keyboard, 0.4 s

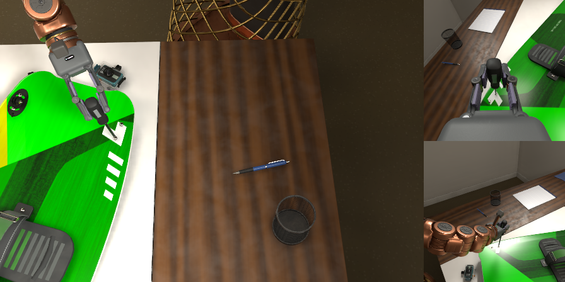R -243 858 514, 41 50 -76, -90 9 -43, 26. Camera 1082, -1 89 46, 100 1 0

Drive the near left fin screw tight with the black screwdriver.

> f5 x25
